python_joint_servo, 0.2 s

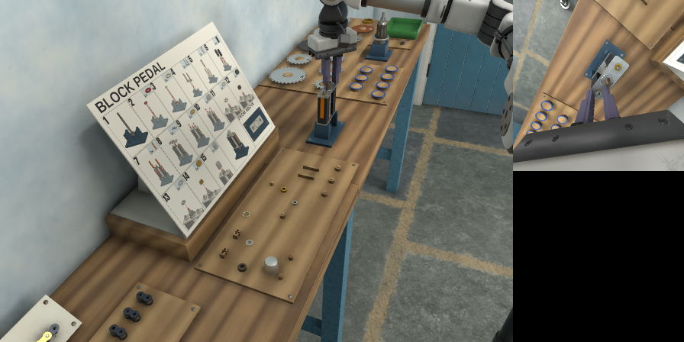R joints 84 90 -83 90 90 -97 -133, 668 -356 142, 0 0 -100, 66 75 0, 16. Torso joints 689. Camera 354 624 643, 39 -69 -61, -89 -45 -7
arm.servo_j([1.475, 1.575, -1.443, 1.573, 1.571, -1.701, -2.322])
arm.gripper.move(0.016)
torso.move(0.689)

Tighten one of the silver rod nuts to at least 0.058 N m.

arm.servo_j([1.475, 1.575, -1.443, 1.573, 1.571, -1.701, -2.321])
arm.gripper.move(0.009)
